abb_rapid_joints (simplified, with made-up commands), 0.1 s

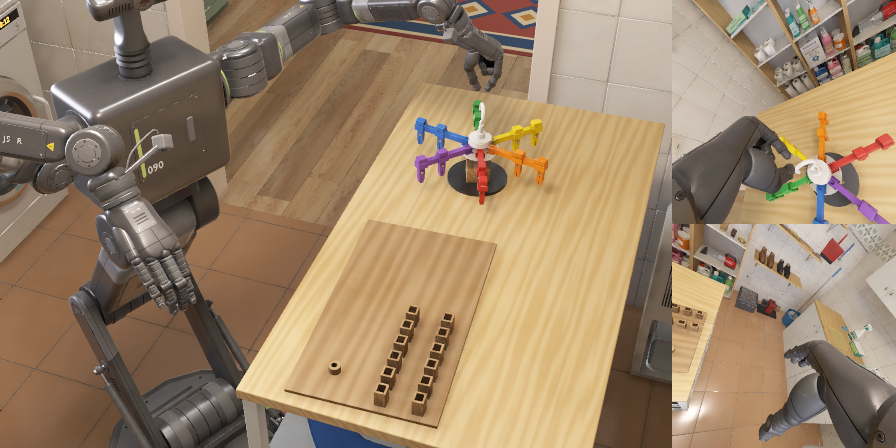R joints -13 135 31 114 107 -55 49, 431 -256 378, 0 0 -100, 100 0 0, 96, tips 15 -12 123, 21 106 124, 4 106 125, -13 107 122, -28 104 102. L joints 101 111 -83 100 68 -77 35, 277 677 252, 0 0 -100, -69 -72 0, 0, tips 15 -35 123, 17 -57 125, 6 -43 73, -10 -41 64, -21 -40 58. Torso joints 373. Base. Camera 1416 -774 1352, -58 51 -63, 68 73 -3
T_ROB_R: MoveAbsJ [-13.5,134.6,30.9,113.9,106.6,-55.0,49.0], v10, fine, tool0;
T_ROB_R: g_MoveTo 96.0;
T_ROB_R: Set_thumb [14.9,-12.0,123.1];
T_ROB_R: Set_index [21.1,105.6,124.2];
T_ROB_R: Set_middle [3.9,106.3,125.3];
T_ROB_R: Set_ring [-12.5,106.7,121.6];
T_ROB_R: Set_little [-28.1,104.4,102.2];
T_ROB_L: MoveAbsJ [100.9,110.7,-83.3,100.5,67.8,-76.7,35.0], v10, fine, tool0;
T_ROB_L: g_MoveTo 0.2;
T_ROB_L: Set_thumb [14.8,-35.1,123.2];
T_ROB_L: Set_index [17.5,-57.0,125.2];
T_ROB_L: Set_middle [6.4,-43.4,72.5];
T_ROB_L: Set_ring [-9.9,-40.6,63.7];
T_ROB_L: Set_little [-21.3,-39.6,57.7];
Set_torso [373.1];
Set_base [0.0,0.0,0.0];

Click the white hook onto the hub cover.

T_ROB_R: MoveAbsJ [-13.4,134.6,30.9,113.9,106.7,-55.1,49.0], v10, fine, tool0;
T_ROB_L: MoveAbsJ [102.2,114.0,-78.9,102.1,69.5,-81.3,31.5], v200, fine, tool0;
T_ROB_L: g_MoveTo 19.5;
T_ROB_L: Set_thumb [14.6,-22.4,124.4];
T_ROB_L: Set_index [15.5,-71.1,125.2];
T_ROB_L: Set_middle [6.4,-43.6,74.1];
T_ROB_L: Set_ring [-9.9,-40.6,65.0];
T_ROB_L: Set_little [-21.2,-39.6,58.9];
Set_torso [372.2];
